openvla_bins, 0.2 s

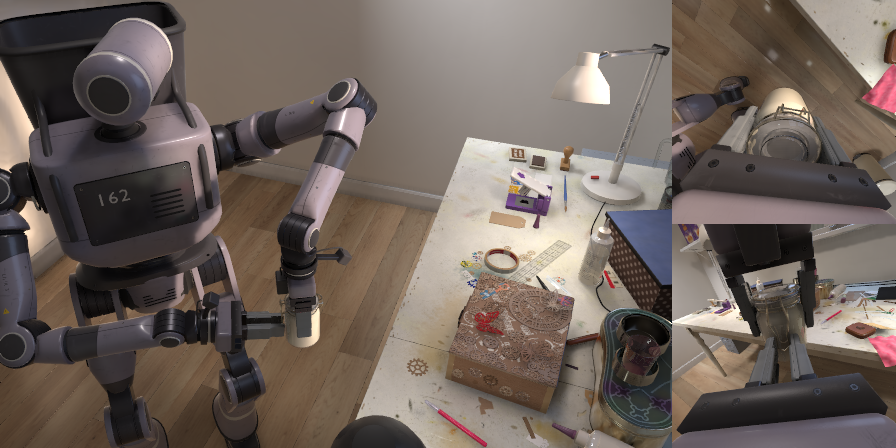R -117 202 1177, 98 0 19, 15 58 -80, 20. L -68 186 1174, 0 81 59, 15 58 -80, 72. Camera 995, 0 -81 -59

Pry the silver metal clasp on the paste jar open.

119 125 124 126 117 140 49 128 128 128 129 128 129 167
